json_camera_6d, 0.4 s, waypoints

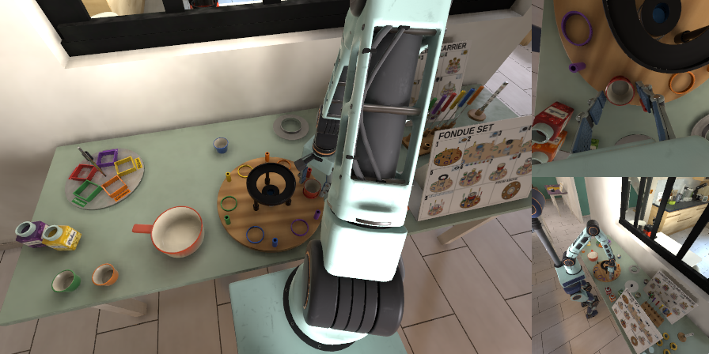R 155 25 813, -1 57 82, -77 -53 36, 69. Base. Camera 749, 0 -56 -83
{"arm": {"position": [0.155, 0.025, 0.813], "rotation": [-0.642, 0.627, -0.440, -0.766, -0.530, 0.363], "gripper": 0.069}, "base": [0.000, 0.000, 0.000]}

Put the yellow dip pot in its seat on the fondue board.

{"arm": {"position": [0.160, 0.007, 0.791], "rotation": [-0.642, 0.627, -0.440, -0.766, -0.531, 0.361], "gripper": 0.078}, "base": [0.000, 0.000, 0.000]}
